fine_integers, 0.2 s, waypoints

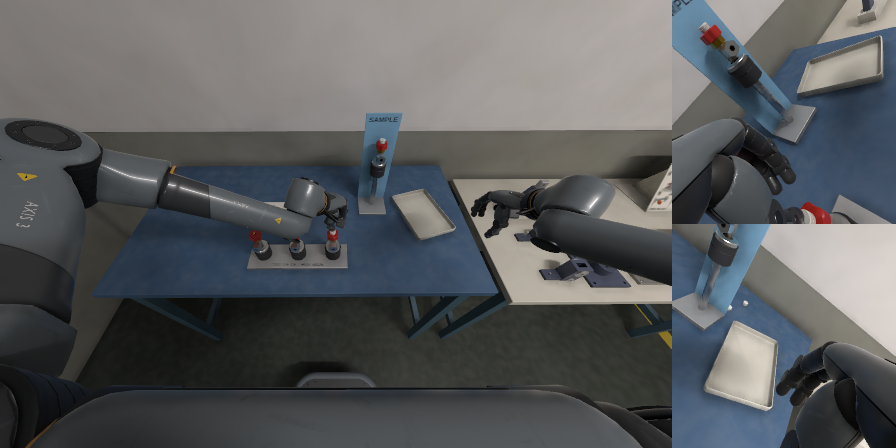R 501 -400 223, 0 1 -100, 100 -1 0, 55, tips 17 11 124, 27 82 125, 6 82 125, -13 40 66. L 548 1 162, -1 0 -100, -87 50 1, 22, tips 17 -28 123, 25 -67 125, 6 -66 125, -13 -41 66. Base. Head 0 52. Camera 125 0 697, 62 0 -79, 0 -100 0
50129,-39999,22276,-22212,-22102,-177,5505,1706,1067,12373,2676,8208,12476,560,8237,12483,-1310,4013,6644,54750,76,16201,15771,-27138,-83,2240,1675,-2752,12301,2529,-6654,12477,560,-6629,12465,-1314,-4050,6635,0,0,0,-4,9065

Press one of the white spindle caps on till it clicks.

50188,-39989,22256,-22209,-22098,-170,5509,1630,1062,12375,2675,8190,12478,560,8217,12480,-1312,4012,6653,54761,168,15687,15782,-27145,-95,2282,1676,-2735,12308,2574,-6673,12478,560,-6638,12462,-1325,-4059,6615,-1,13,0,-8,9065
